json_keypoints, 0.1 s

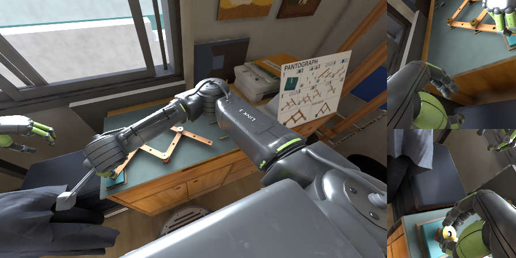R 346 186 56, 0 0 -100, 69 72 1, 17, tips 15 29 124, 24 59 124, 5 62 125, -10 43 56, -22 42 51. L 486 364 134, 0 0 -100, -34 94 0, 33, tips 15 -23 124, 23 -71 126, 6 -70 125, -10 -40 66, -21 -39 59. Base. Head -21 51. Camera 93 -24 500, 59 -23 -78, -36 -93 0
{"right": {"points": [345.1, 185.2, 176.5, 332.9, 172.5, 56.4, 358.1, 199.0, 56.6], "thumb": [14.7, 28.7, 123.8], "index": [24.0, 58.9, 124.2], "middle": [5.4, 61.6, 125.4], "ring": [-10.1, 42.6, 55.7], "little": [-21.9, 41.7, 51.1]}, "left": {"points": [485.5, 363.9, 253.7, 476.8, 388.3, 133.7, 494.7, 338.8, 133.8], "thumb": [14.7, -23.0, 124.4], "index": [23.5, -70.8, 125.6], "middle": [5.9, -70.4, 125.1], "ring": [-9.6, -40.0, 65.7], "little": [-21.3, -39.0, 59.4]}, "base": [0.0, 0.0, 0.000], "head": [-0.372, 0.890]}

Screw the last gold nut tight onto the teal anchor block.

{"right": {"points": [346.4, 184.2, 177.3, 338.0, 177.8, 57.3, 355.3, 191.3, 57.4], "thumb": [20.3, 57.1, 112.9], "index": [21.6, 47.8, 119.8], "middle": [5.3, 45.9, 118.3], "ring": [-10.6, 42.0, 56.0], "little": [-21.4, 41.1, 51.8]}, "left": {"points": [485.6, 363.6, 253.6, 476.8, 387.9, 133.5, 494.7, 338.6, 133.7], "thumb": [14.6, -23.1, 124.4], "index": [23.4, -70.6, 125.5], "middle": [5.8, -71.0, 125.1], "ring": [-9.6, -39.9, 65.7], "little": [-20.8, -39.3, 58.8]}, "base": [0.1, -0.1, 0.000], "head": [-0.370, 0.891]}
